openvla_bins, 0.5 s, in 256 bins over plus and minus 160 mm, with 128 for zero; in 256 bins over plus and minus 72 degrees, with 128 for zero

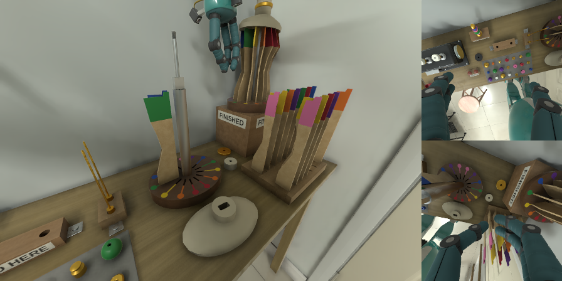R 39 -186 346, 16 89 43, 54 -45 72, 10, tips 0 -14 145, 12 13 147, -12 13 146. L -380 -75 -12, 0 89 46, 95 -15 29, 126, tips 0 75 145, 12 -74 147, -12 -74 147. Base. Head -19 27. Camera 1054, 0 -89 -45

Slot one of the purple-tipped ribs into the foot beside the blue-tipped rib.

225 143 105 128 147 138 20 128 128 128 128 128 128 128 128 128 128 128 128 128 128 128 255 128 128 128 128 128 128 128 128 128 128 128 128 128 128
